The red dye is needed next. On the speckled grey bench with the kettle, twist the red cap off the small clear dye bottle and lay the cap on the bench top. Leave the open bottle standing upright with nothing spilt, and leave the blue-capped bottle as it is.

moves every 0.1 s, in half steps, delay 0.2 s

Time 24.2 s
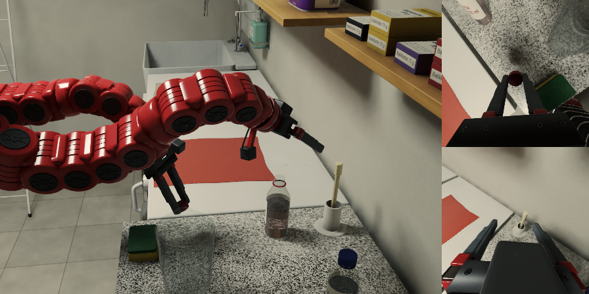C526 R546605471559561554568500426080e459584432 L474657469538592491456510411030e397587477

L496544476501508496500
L497532488
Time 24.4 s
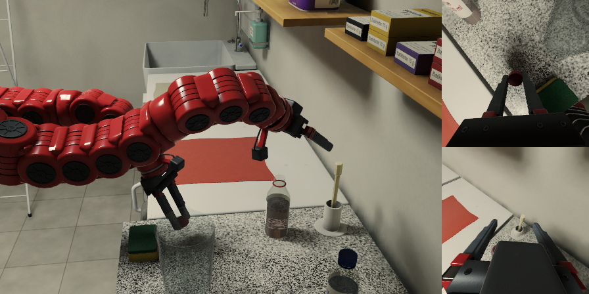C526 R547604471558560555569500427080e461581428 L474663466539592490453511412030e398589476

L499516496499504496500
R498496499
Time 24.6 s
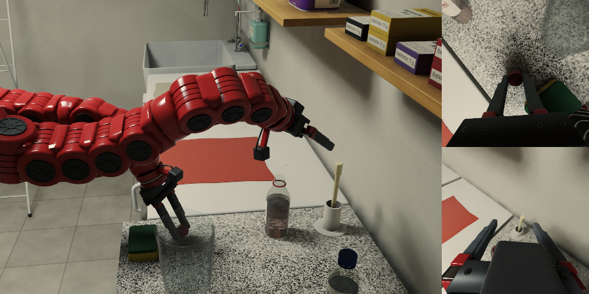C526 R547604471558560555569500427080e461581428 L474666465540591490452511413030e398591475

hold
hold
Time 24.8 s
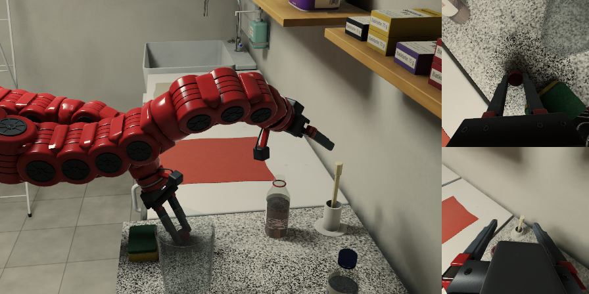C526 R547604471558560555569500427080e461581428 L474666465540591489451511413030e398592475

L496498499500500500517
hold
hold
